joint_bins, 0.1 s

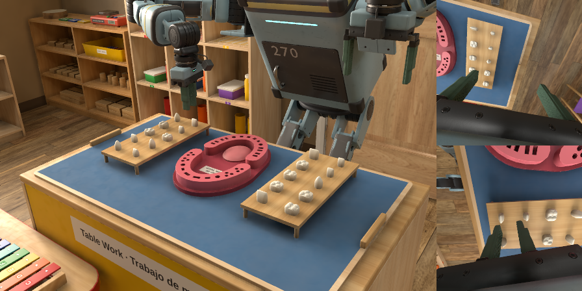R joints 129 50 -103 126 -90 81 -25, 414 -204 126, 0 0 -100, 98 18 0, 28. L joints 4 127 35 103 123 -85 32, 466 365 318, 0 0 -100, 0 100 0, 110. Torso joints 361. Base. Camera 1343 658 586, -70 -57 -43, -62 79 -5

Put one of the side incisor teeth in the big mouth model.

125 129 126 131 123 126 139 65 128 128 128 128 128 128 128 255 128 128 128 128
